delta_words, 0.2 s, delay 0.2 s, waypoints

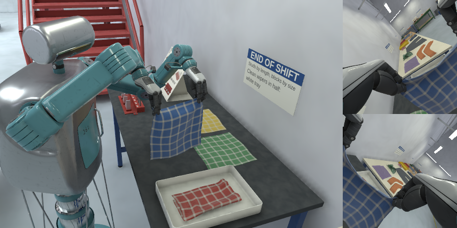R -47 496 903, 14 97 -21, 53 -25 -81, 0, tips 16 38 125, 21 50 125, 4 46 125. L 126 497 1014, 15 97 -22, -53 26 81, 0, tips 14 -41 125, 20 -52 126, 3 -47 125. Base. Camera 834, 1 49 87, 100 -2 0

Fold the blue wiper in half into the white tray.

R near 1 tipaway 0t501518493i499487495m500497498 L right 0 tipaway 0t502481493i499514494m501505497 B574507392
